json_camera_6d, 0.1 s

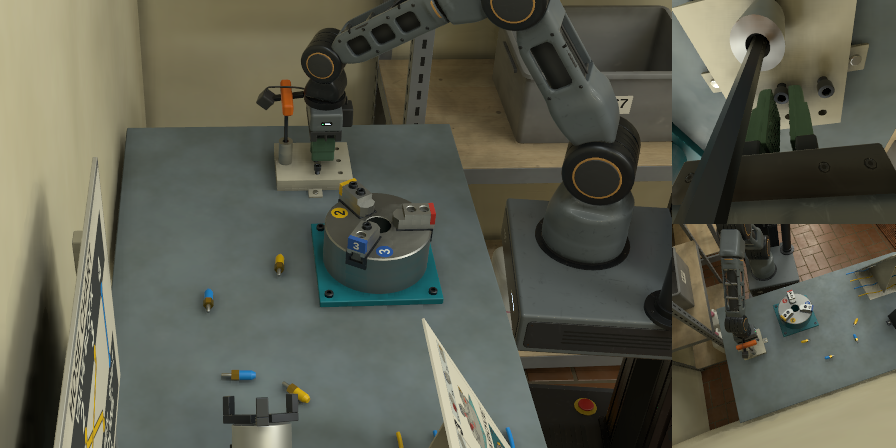R -24 -128 1941, -5 78 63, -9 -63 77, 13. Base. Camera 1162, 5 -78 -63
{"arm": {"position": [-0.024, -0.128, 1.941], "rotation": [-0.995, 0.020, -0.101, -0.092, -0.628, 0.773], "gripper": 0.013}, "base": [0.000, 0.000, 0.000]}

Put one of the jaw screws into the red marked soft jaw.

{"arm": {"position": [-0.024, -0.130, 1.940], "rotation": [-0.995, 0.020, -0.102, -0.092, -0.628, 0.773], "gripper": 0.000}, "base": [0.000, 0.000, 0.000]}
